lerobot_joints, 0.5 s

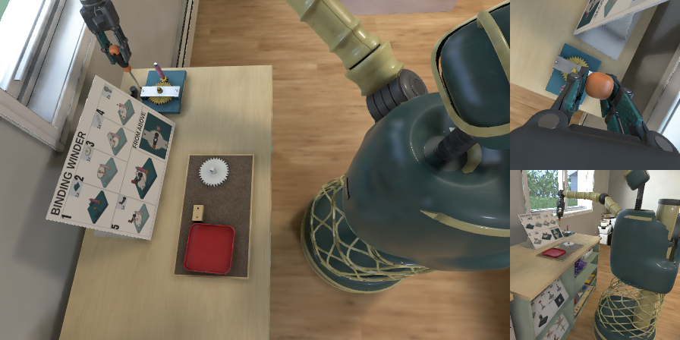R joints 124 40 50 59 -41 -90 -88, 895 -404 971, -5 32 -95, 99 14 -1, 31. Torso joints 405. Base. Camera 395 269 1668, 8 -37 -93, -100 -2 -8
{"j1.pos": 124.3, "j2.pos": 39.7, "j3.pos": 50.1, "j4.pos": 59.0, "j5.pos": -40.9, "j6.pos": -90.0, "j7.pos": -87.6, "grip.pos": 28, "t1.pos": 404.7, "forward.pos": 0.0, "left.pos": 0.0, "turn_left.pos": 0.0}

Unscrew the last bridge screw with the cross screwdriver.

{"j1.pos": 136.8, "j2.pos": 42.9, "j3.pos": 37.5, "j4.pos": 76.2, "j5.pos": -44.4, "j6.pos": -67.0, "j7.pos": -30.1, "grip.pos": 0, "t1.pos": 404.4, "forward.pos": 0.0, "left.pos": 0.0, "turn_left.pos": 0.0}
